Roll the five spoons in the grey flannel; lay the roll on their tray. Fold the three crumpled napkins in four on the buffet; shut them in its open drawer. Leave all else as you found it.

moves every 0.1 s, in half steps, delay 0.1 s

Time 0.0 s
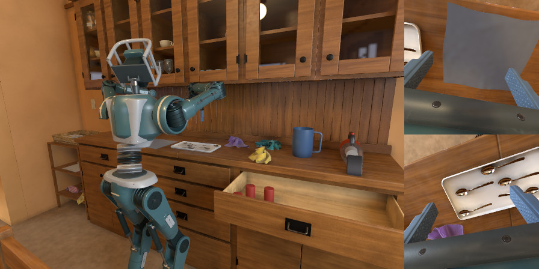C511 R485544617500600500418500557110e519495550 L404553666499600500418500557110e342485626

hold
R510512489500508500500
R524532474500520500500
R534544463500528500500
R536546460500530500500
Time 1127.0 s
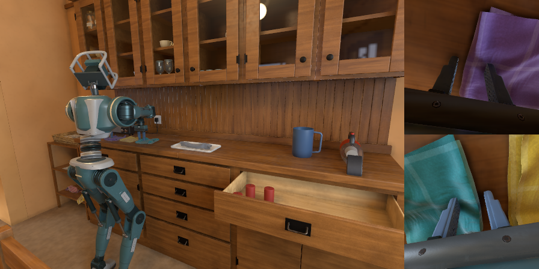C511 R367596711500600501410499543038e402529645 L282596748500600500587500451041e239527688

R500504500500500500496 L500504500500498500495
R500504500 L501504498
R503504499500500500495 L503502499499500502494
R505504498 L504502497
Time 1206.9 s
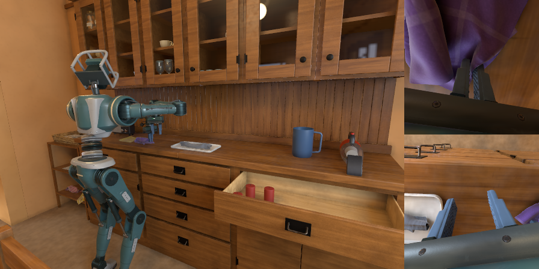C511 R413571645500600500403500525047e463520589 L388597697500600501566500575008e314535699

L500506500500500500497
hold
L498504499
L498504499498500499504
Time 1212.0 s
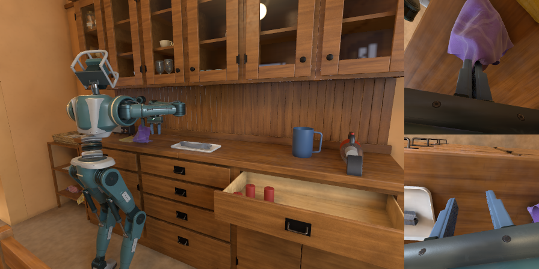C511 R411571650500600501403500525043e461521595 L377563691500600500504500600002e303521703

R529482452497514501500 L511456456499480502500e523470494
R530482454499514502500 L507456459500480500500e519460494
R527484460500512500500 L504452462500480500500e508446493
R522484466500510500500 L500450464498482499500e506448492
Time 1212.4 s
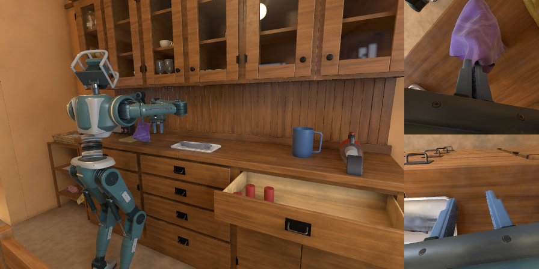C511 R418567640500600501406499534043e464519582 L379554681500600500489500599002e308515702

R518486469500508500500 L496450469498482499500
R515488474498508499500 L495456475500484500500e504464493
R513492479498506499500 L497466479499488502500e500456491
R509494487500504500500 L498478486499492502500e499466493
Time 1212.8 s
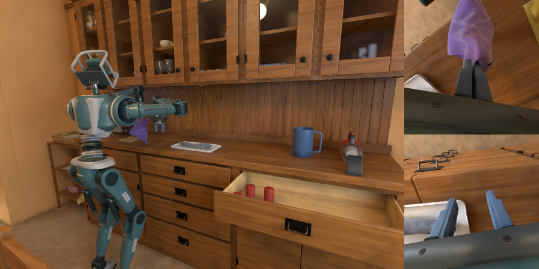C511 R421564634500600500408500540043e465518574 L378543675500600500477500597002e309505701

R506496492 L500486491500494500500
R504498497500502500500 L499492497
hold
R500500500 L500500500
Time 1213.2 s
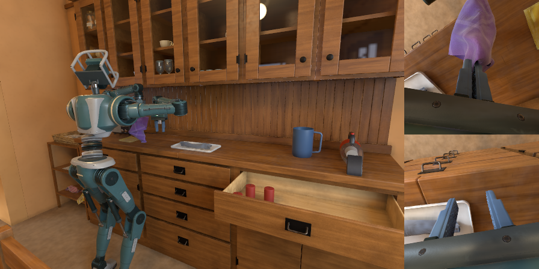C511 R423564632500600501409500542043e465518571 L378541674500600500473500596002e309500699

hold
hold
hold
hold
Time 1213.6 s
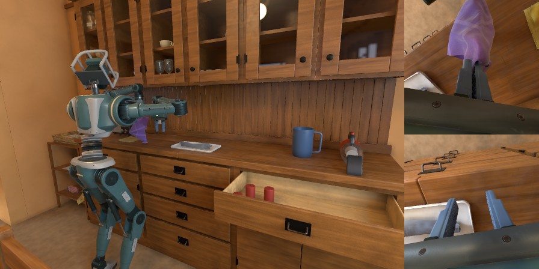C511 R423564632500600501409500542043e465518571 L378541673500600500473500596002e309500699

hold
hold
hold
hold
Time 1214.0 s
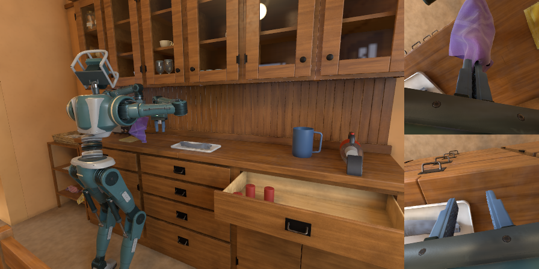C511 R423564632500600501409500542043e465518571 L378541673500600500473500596002e309500699

hold
hold
hold
hold
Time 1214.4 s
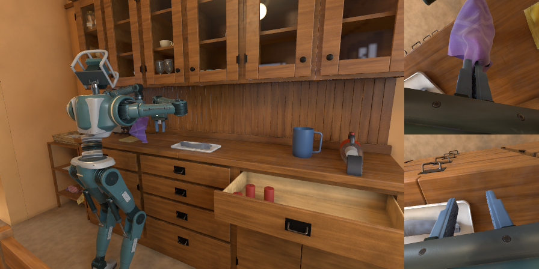C511 R423564632500600501409500542043e465518571 L378541673500600500473500596002e309500699

R504500497 L501500498500504500500
R505500494 L504498497500512500500
R510500489 L506498496500520500500
R513498487 L509498496500528500500
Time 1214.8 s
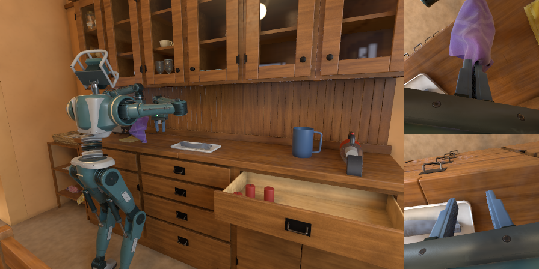C511 R423564631500600501409500542043e465518570 L379541673500600500479500598002e310500699

R517498484 L510496494500534500500
R518500482500502500500 L513494493500536500500
R518500482 L513496491500536500500
R519498485 L511496492500536500500
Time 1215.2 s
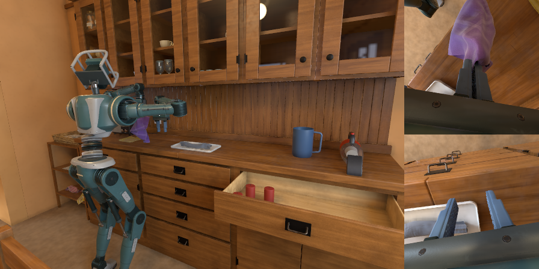C511 R427563628500600501409500542043e465518564 L381540672500600500504500600002e312501699

R519498485 L511496492500538500500e508486493
R520500483 L513496493500538500500e504476491
R518500482498502499500 L513496493501536498500e509482491
R518498482 L511496492501536498500
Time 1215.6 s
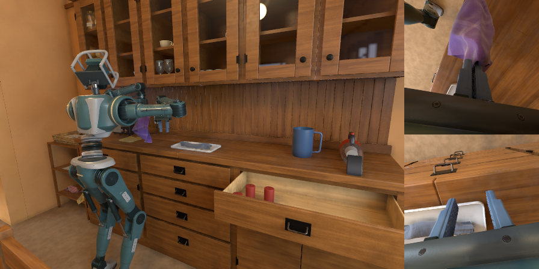C511 R431563624500600501410500543043e465518558 L384539670500600500532500595002e315499697

R519498485 L510496494500538500500
R520498483 L511496492500538500500
R520500483500502500500 L513496491500536500500
R518500482 L513496493500536500500
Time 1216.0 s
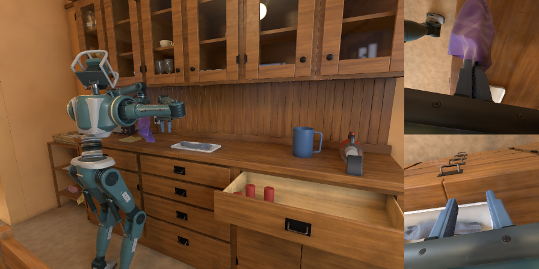C511 R435563620500600500410500543043e464519552 L386538668500600500557500582002e317499696

R518498482 L511496492500536500500
R517498484 L511496492500536500500
R519498485 L513498491500538500500e512486490
R519500485500502500500 L518498491500538500500e511476488
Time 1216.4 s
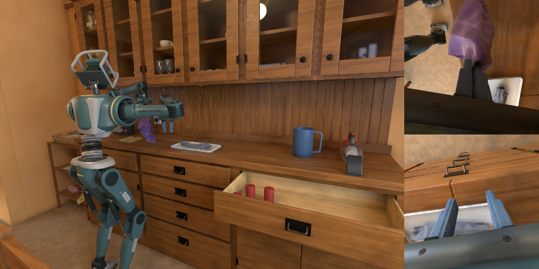C511 R439563617500600500410500544043e462519547 L389537666500600499577500563002e321500695

R517500484 L521498490501536498500e515484488
R517500484 L524500488501536498500e522496487
R518500487 L526500488500536500500
R518500487500502500500 L526498488500536500500
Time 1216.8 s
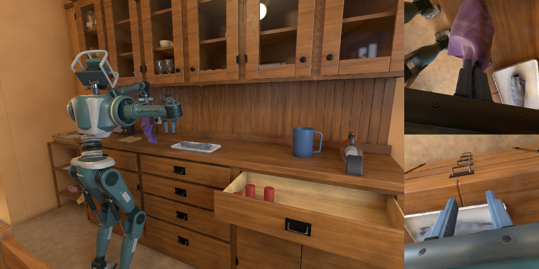C511 R443562613500600500411500545043e460519541 L393537664500600500592500540002e324497692

R516500486 L524498488500538500500
R517500484 L524500488500538500500
R517500484 L526500488501536498500
R518500487 L526500488501536498500
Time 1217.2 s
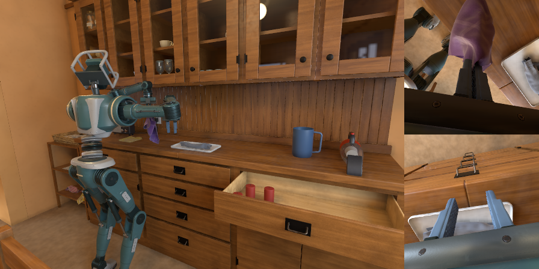C511 R447562610500600500411500545043e459519537 L399537662500600500599500513002e330498689

R518500487500502500500 L524500488500538500500
R516500486 L524500488500536500500
R516500486 L526500488500536500500
R516500486 L526498488501536498500e520498483
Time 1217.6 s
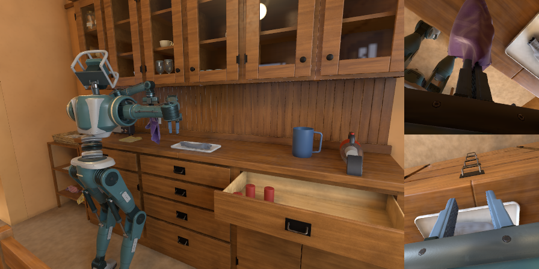C511 R450562607500600500411500546043e457519533 L404537659500600500599500485002e335499686

R517500484500502500500 L524498488501538498500e521494481
R517500484 L524500488500538500500
R516500486 L524500488500536500500
R518500487 L526500488500536500500e518490478
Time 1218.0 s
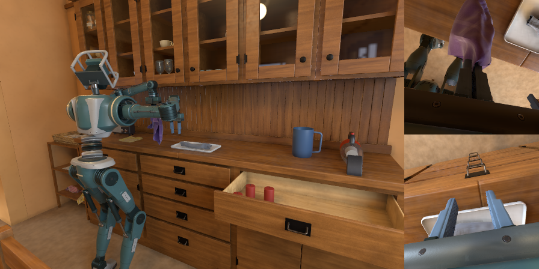C511 R454562603500600500412500547043e455519530 L410537656500600499591500458002e340499682

R515500488 L523500489501532498500e515482479
R512500490498502499500 L518498491501526498500e513486482
R507500495 L509498496500516500500
L503500499500506500500
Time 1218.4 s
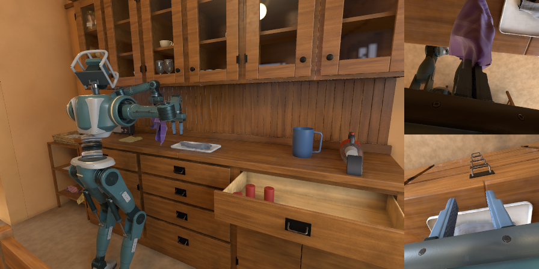C511 R457562601500600500412500548043e453519527 L414536654500600500580500439002e344496677

hold
hold
hold
hold
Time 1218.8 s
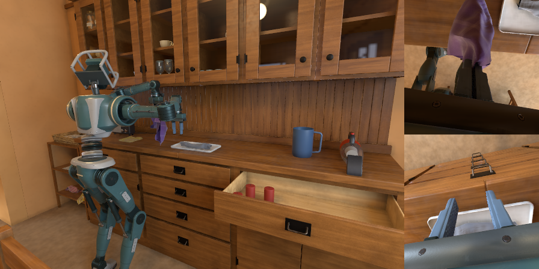C511 R457562601500600499412500548043e453519527 L414537654500600500579500439002e344496677

hold
hold
R500500500502500501500 L493504505498502499500
L485508512496502496500
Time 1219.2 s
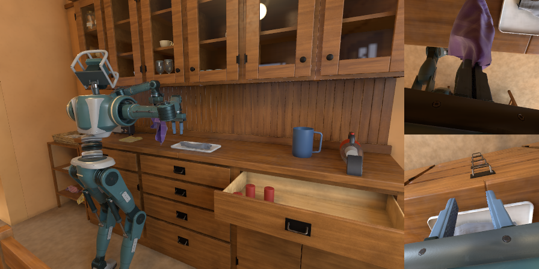C511 R457562601500600500412500548043e453519527 L414537654500600500579500439002e344496677

L476510521494500490500
L469512527492500489500
L465516529492500489500
R501500498 L464518531492500489500
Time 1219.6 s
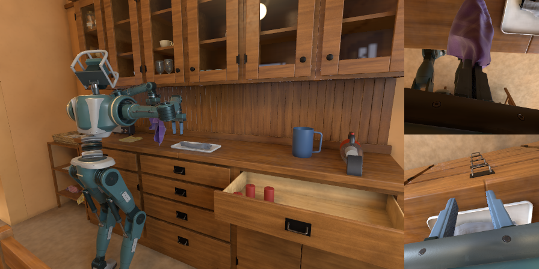C511 R457562601500600500412500548043e453519527 L408539659507600495578491438002e337499685

L462520530495500493500
L461522529497500496500e450514533
L462524530499500497500e453510528
L462524530498500499500
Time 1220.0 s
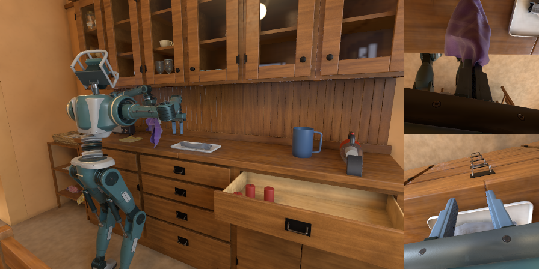C511 R457562601500600500412500548043e453519527 L400544666512599492578485439002e325504694

L462524530498500499500
R499500502500500500504 L462522530
R495502506 L468520524498500499500
R488504514 L473520522
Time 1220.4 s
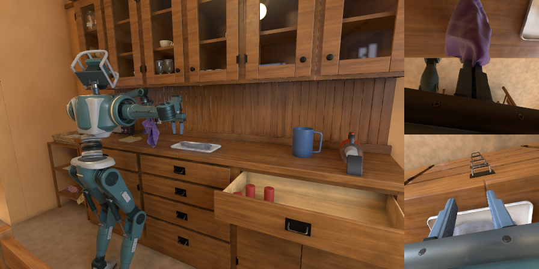C511 R457562601500600500412500548047e453519527 L392549672513599491578484439002e316508699

R479506528 L475524523
R470508541500502500500 L474530525502502501500
R464508549 L472534529
R463510551501502498500 L470536529501500503500
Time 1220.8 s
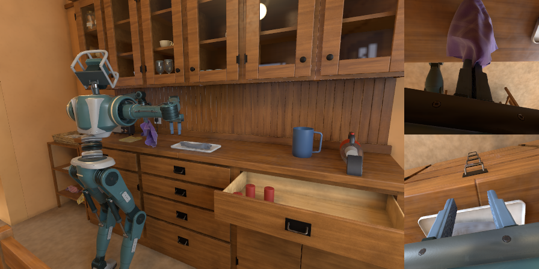C511 R452564608500600500412500548047e456519532 L386555677513599491577484438002e309512702

R461510550500504500500 L470536529
R461510550 L470536529503500504500e465510507
R463512551502502501500e519496561 L470536528e484500501
R462514553 L473534527504500502500e473514504
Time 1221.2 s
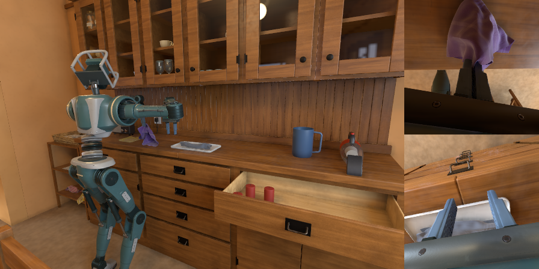C511 R444566619500600500413500550047e462520545 L380563683511599492578486438002e301516704

R461514554 L474538525504500502500e476522504
R460518558500500500500 L474542525503500504500
R461520559 L476544526502500505500
R461518559 L477542524503500504500
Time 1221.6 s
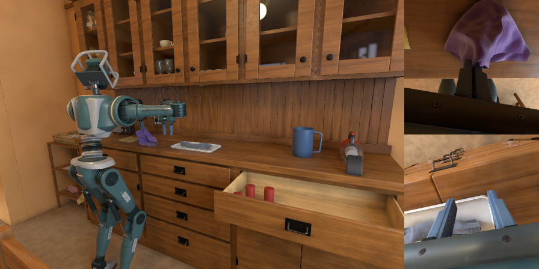C511 R435570631500600500414500550047e465520560 L374571689509599494578489438002e296519704

R460520558 L477542524503500504500
R460520558 L477542524503500504500
R462520557 L479542523504498506500
R461520556 L481540520504500506500
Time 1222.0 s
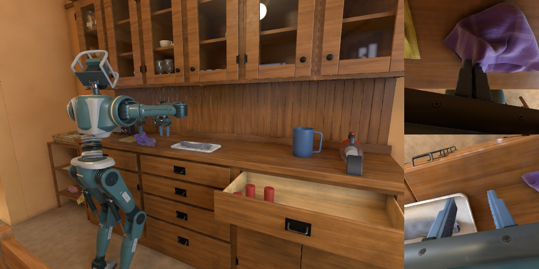C511 R427574644500600500414500550047e465522577 L369580694506600496578493438002e292523705

R462520553 L480536517504500506500
R464520549e482506563 L481534515504500504500
R469518540e483504552 L487530513504500504500
R475514532e488500537 L488524510503500504500
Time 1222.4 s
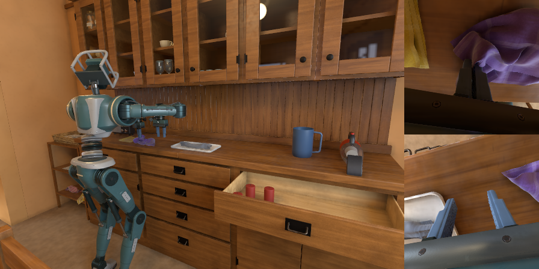C511 R419579655500600500414500550047e462524592 L365588698501600499579498438002e290526705

R484508523e490502524 L493516505e497500501
R490504515 L496508504502500501500e500494500
L498502504
hold
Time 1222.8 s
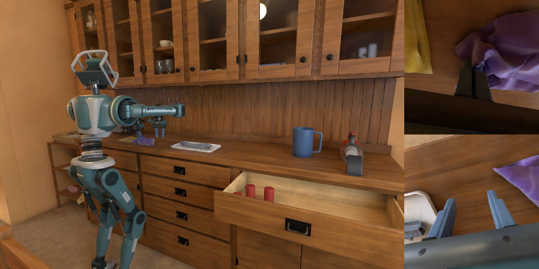C511 R416580660500600500414500550047e460524598 L364591699500600500579500438002e289526705

L500500500
hold
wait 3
R495502502500502500500
R488504505500504500500
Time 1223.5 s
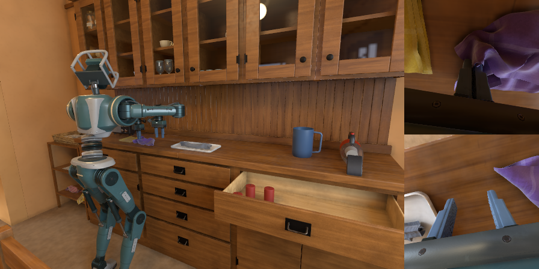C511 R416580660500600501414500551047e460524598 L364591699500600500579500438002e289527705

R478508509500506500500
R467510512500508500500
R455514518500510500500
R450518520500512500496
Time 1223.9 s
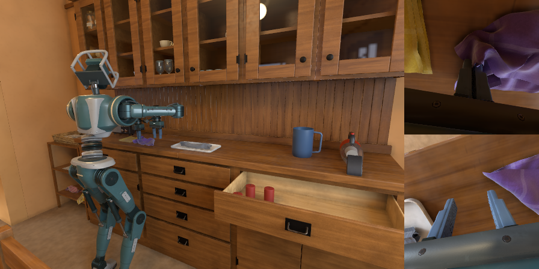C511 R410582662500600500416500555047e458525602 L364591699500600500579500438002e289527705

R448526519499514502500
R453534517499514502500
R467534512500512500500
R481530506
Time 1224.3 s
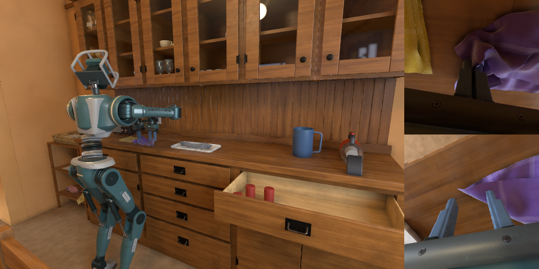C511 R399588666500600500422500563043e452529611 L364591699500600500579500438002e289527705

R491522504500504500500
R497516501
R500508500
hold
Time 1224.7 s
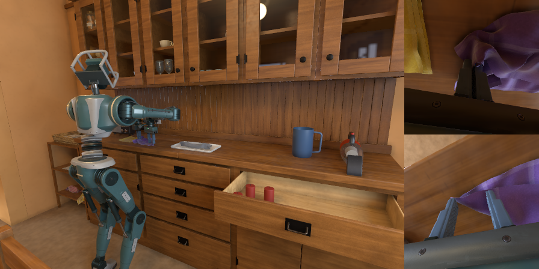C511 R398593666500600500424500565043e450531614 L364591699500600500579500438002e289527705

R500500500
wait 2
R500502500
R500506500
R500512500500498500500
R500514500
